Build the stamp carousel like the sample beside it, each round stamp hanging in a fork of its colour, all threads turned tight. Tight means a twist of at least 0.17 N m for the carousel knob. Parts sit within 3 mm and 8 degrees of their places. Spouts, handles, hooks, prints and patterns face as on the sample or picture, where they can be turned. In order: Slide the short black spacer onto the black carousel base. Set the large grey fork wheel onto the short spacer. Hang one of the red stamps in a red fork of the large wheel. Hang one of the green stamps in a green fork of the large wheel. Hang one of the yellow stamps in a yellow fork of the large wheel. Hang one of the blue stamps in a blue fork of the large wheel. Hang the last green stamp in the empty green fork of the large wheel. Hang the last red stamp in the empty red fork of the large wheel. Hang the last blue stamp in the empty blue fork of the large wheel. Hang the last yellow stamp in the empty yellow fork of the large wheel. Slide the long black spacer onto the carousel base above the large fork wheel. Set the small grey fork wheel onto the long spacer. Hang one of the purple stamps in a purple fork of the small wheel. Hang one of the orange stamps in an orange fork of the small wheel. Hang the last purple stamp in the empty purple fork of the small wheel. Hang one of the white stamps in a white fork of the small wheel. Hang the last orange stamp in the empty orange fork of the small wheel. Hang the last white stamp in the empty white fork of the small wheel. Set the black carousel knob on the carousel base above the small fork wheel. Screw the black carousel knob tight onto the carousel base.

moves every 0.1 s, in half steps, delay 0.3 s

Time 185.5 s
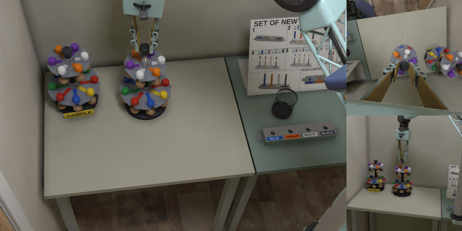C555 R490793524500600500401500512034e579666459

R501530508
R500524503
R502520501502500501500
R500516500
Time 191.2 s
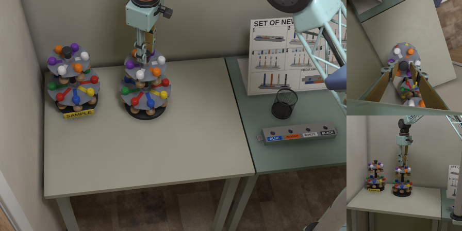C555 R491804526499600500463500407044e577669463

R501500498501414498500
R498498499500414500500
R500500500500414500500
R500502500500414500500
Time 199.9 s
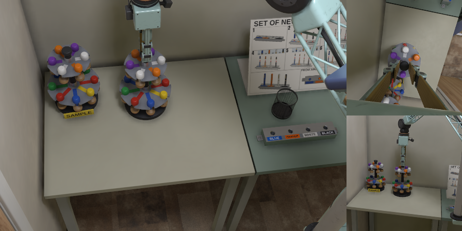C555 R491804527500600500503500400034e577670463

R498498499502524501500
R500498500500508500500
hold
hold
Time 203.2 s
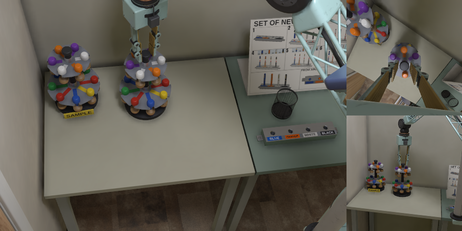C555 R491804526500600500579500561044e577670463

R500500500500414500500
R500500500500414500500
R500500500502416501500
R500500500502416501500
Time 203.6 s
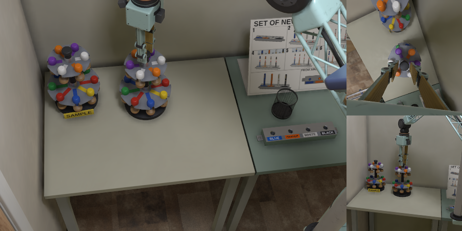C555 R491804526500600500529500596044e577670463

R500498500500414500500
R500500500500414500500
R500502500500414500500
R500500500500414500500
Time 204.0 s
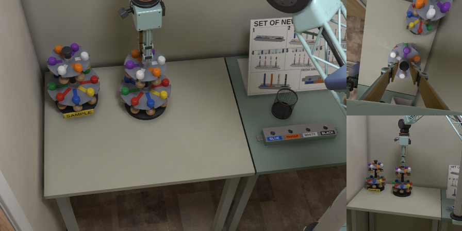C555 R491804526500600500468500595044e577669463

R500500500500414500500
R500500500500414500500
R500500500500414500500
R500500500500416500500
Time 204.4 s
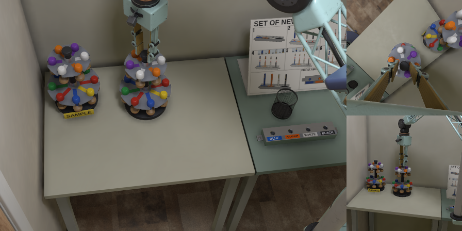C555 R491804526500600500414500552044e577670463

R500500500500414500500
R500498500500414500500
R500500500500414500500
R500502500500426500500
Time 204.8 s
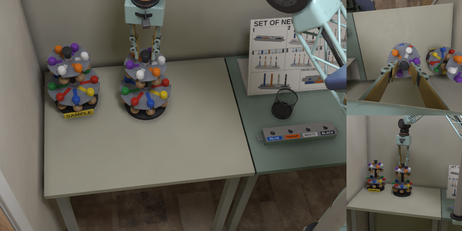C555 R491804526500600500400500492044e577670463

R500500500500444500500
R500500500500464500500
R500500500
hold
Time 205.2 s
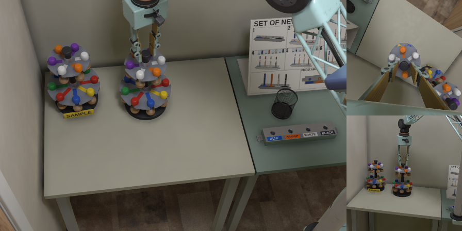C555 R491804526500600500420500440044e577670463

hold
R500500500500500500489
hold
hold
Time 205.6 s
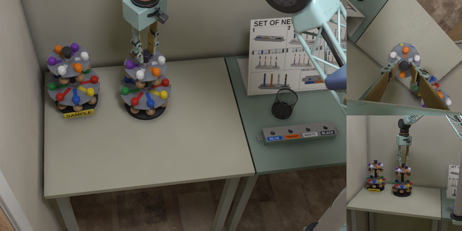C555 R491804526500600500427500431044e577670463

hold
hold
hold
R500500500500516500500
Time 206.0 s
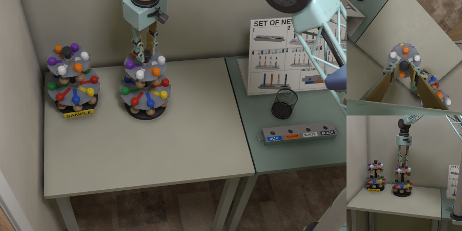C555 R491804526500600500428500431034e577670463

R500500500500536500500
R500500500500558500500
R500500500500574500500
R500500500500584500500
R500500500500586500500
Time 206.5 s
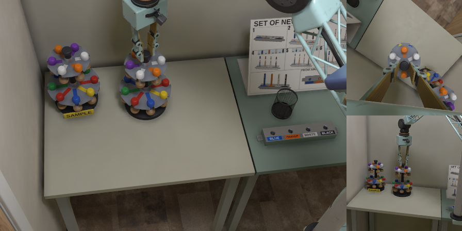C555 R491804526500600500417500444034e577670463

R500500500500586500500
R500500500500586500500
R500500500500586500500
R500500500500586500500
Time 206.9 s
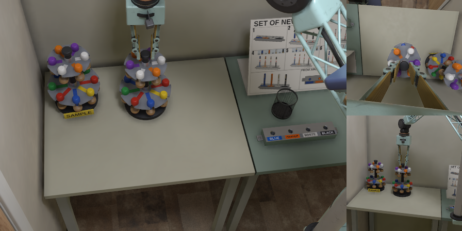C555 R491804526500600500400500508034e577670463

R500500500500586500500
R500498500500586500500
R500498500500586500500
R500498500500586500500
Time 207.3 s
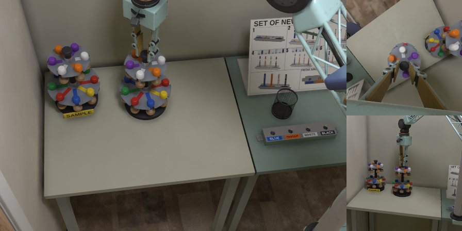C555 R491804526500600500424500565034e577670463

R500498500500586500500
R500498500500586500500
R500498500500586500500
R500498500500586500500
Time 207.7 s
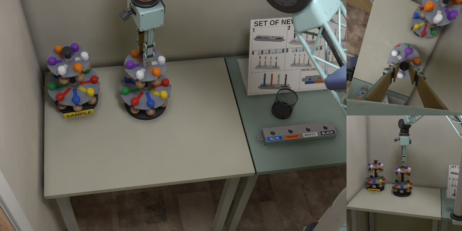C555 R491804526500600500469500595034e577670463

R500498500500586500500
R500498500500586500500
R500498500500586500500
R500498500500586500500
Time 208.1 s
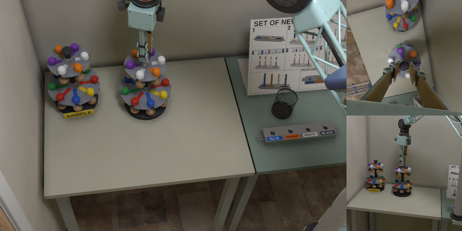C555 R491805527500600500537500593034e577670463

R500498500500586500500
R500498500499586502500
R500498500499586502500
R500498500500586500500
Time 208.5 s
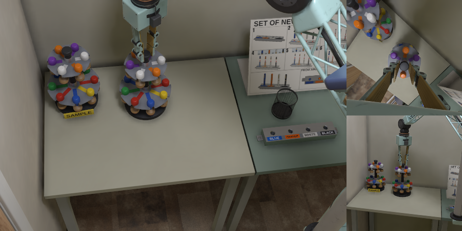C555 R491805527500600500585500553034e577670463

R498498499500586500500
R500498500500586500500
R500498500499586502500
R500498500499584502500
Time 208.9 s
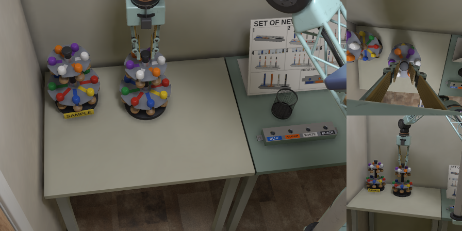C555 R491805527500600501600500494034e577670463

R500498500500586500500
R498498499500586500500
R498498499500586500500
R498498499499586502500
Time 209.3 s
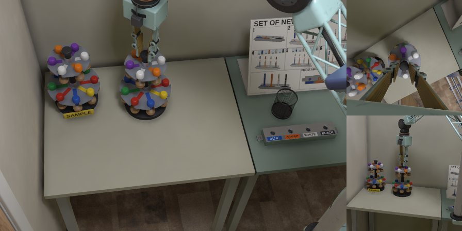C555 R491805527500600500578500437034e577670463

R500498500500586500500
R500498500500586500500
R498498499500586500500
R498498499499582502500
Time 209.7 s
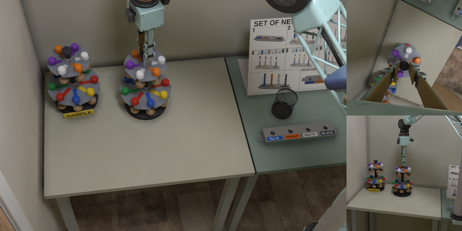C555 R491805527500600500534500406034e577670463

R498498499499566502500
R500498500500548500500
R500498500500524500500
R500498500500508500500
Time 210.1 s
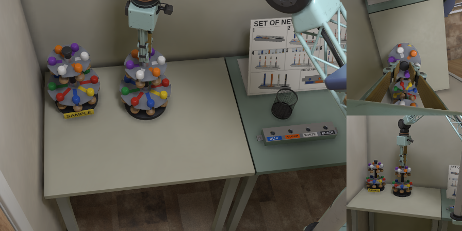C555 R491805527500600500475500403034e577670463

hold
hold
R500498500499500502508
hold
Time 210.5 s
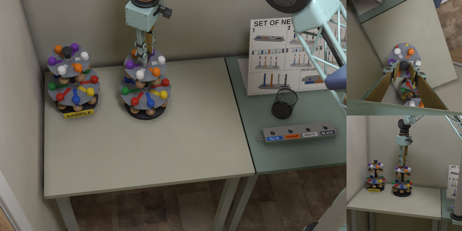C555 R491805526500600500460500408034e577670463

hold
R498498499
R500500500500496500500
R500502500500484500500
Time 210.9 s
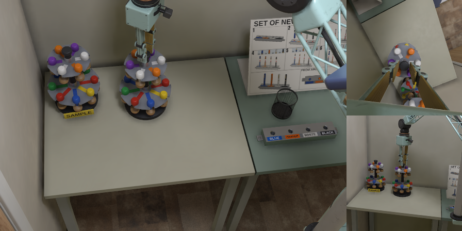C555 R491804526500600500460500408043e577670463

R500502500500468500500
R500502500500444500500
R500502500500424500500
R500500500500414500500
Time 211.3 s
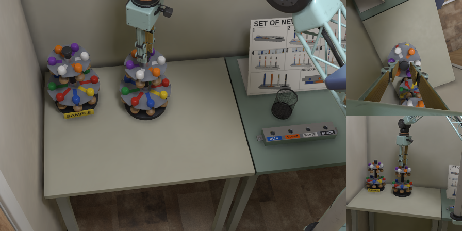C555 R491805526500600500470500404043e577670463

R500500500500414500500
R500500500500414500500
R500500500502414501500
R500500500502414501500
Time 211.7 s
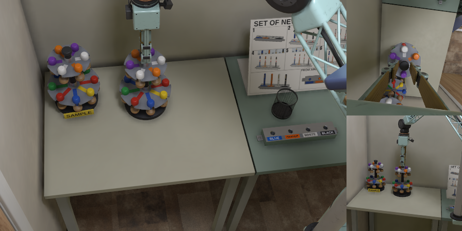C555 R491805526500600500520500402043e577670463

R501498498500414500500
R500500500500414500500
R500502500500414500500
R500500500500416500500
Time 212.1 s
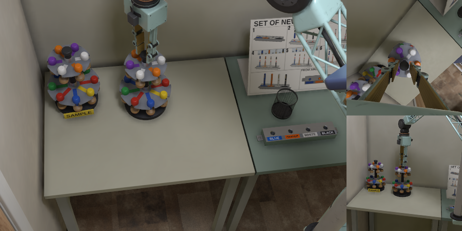C555 R491804526500600500573501432043e577670463

R500500500500416500500
R500500500500414500500
R500500500500414500500
R500500500500414500500
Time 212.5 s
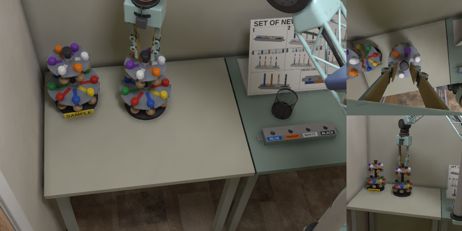C555 R491805526500600500599500487043e577670463

R500500500500414500500
R500500500500414500500
R500500500500414500500
R500500500502414501500
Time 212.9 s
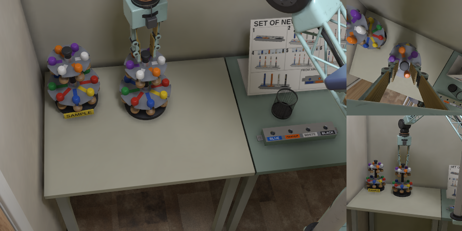C555 R491805526500600500584500554043e577670463

R500500500502414501500
R500500500500414500500
R500502500501416498500
R500500500500416500500
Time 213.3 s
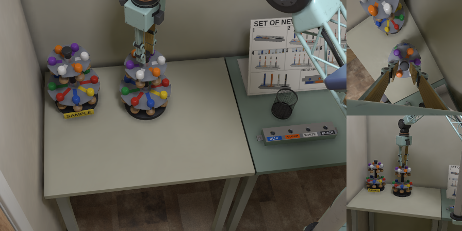C555 R491805526500600500543500590043e577670463

R500498500500414500500
R500500503500414500500
R500500500500414500500
R500498500500416500500
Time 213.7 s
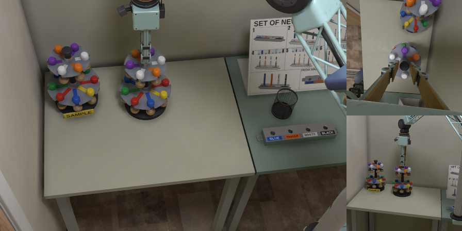C555 R491805526500600500475500597043e577670463

R500500500500416500500
R500502500500414500500
R500500500500414500500
R500500500502414501500
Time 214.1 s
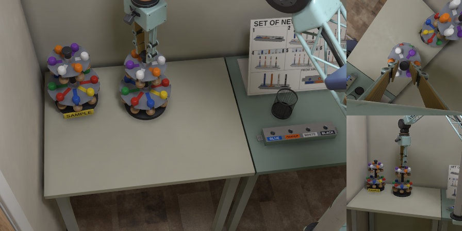C555 R491805527500600500424500565043e577670463

R500500500502414501500
R501500498500414500500
R498500499500414500500
R500500500500414500500
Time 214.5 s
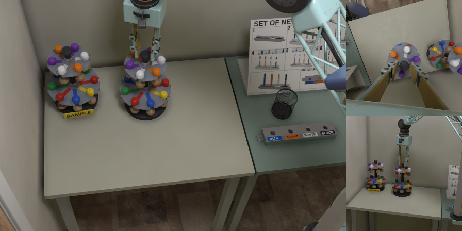C555 R491805527500600500400500508043e577670463

R500500500500418500500
R500500500500434500500
R500500500500454500500
R500498500500476500500
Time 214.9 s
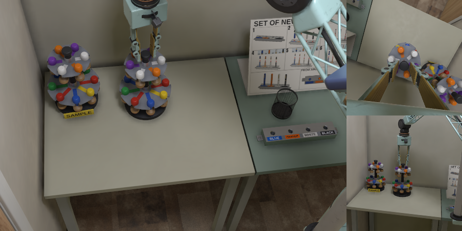C555 R491805526500600500414500449043e577670463

R500500500
hold
R500500500500502500490
R500500500
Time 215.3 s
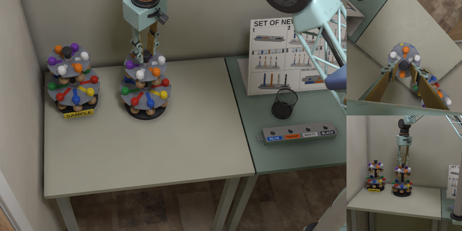C555 R491805526500600500428500431043e577670463

hold
hold
hold
hold
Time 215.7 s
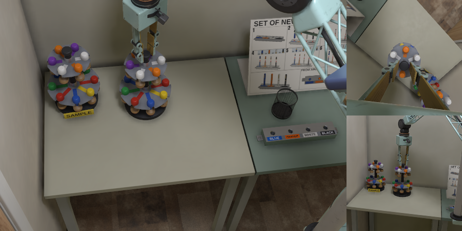C555 R491805526500600500427500431035e577670463

R500500500500516500500
R500500500500534500500
R500500500500558500500
R500500500500574500500
R500500500500584500500
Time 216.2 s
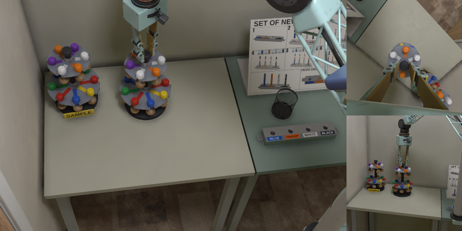C555 R491805526500600500422500437034e577670463

R500500500500586500500
R500500500500586500500
R500500500500586500500
R500500500500586500500
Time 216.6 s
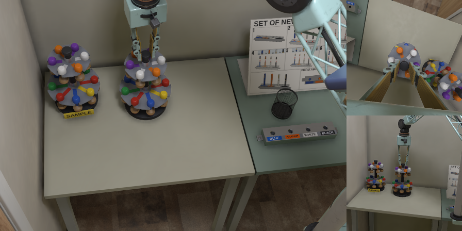C555 R491805526500600500401500485034e577670463

R500500500500586500500
R500500500500586500500
R500500500500586500500
R500500500499586502500
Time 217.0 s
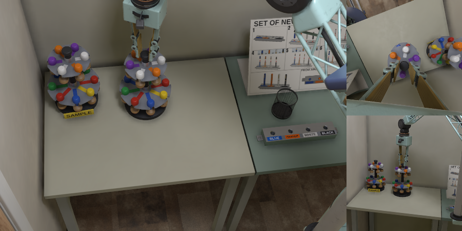C555 R491805526500600500411500546034e577670463

R500500500499586502500
R500500500500586500500
R500500500498586499500
R500500500500586500500
